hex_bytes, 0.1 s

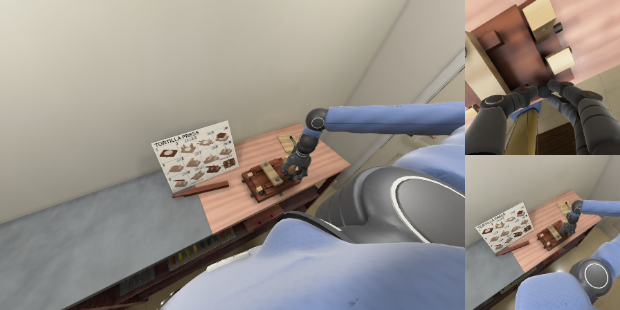R 322 723 478, 0 100 -1, 100 0 -9, 17, tips 0 -20 176, 15 19 178, -15 21 178. Base. Head -30 49. Camera 1702, 0 75 66, 100 0 0

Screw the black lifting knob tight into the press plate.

8078047F77E6803A61FDA80080E7FA800800800800800800800800800800800
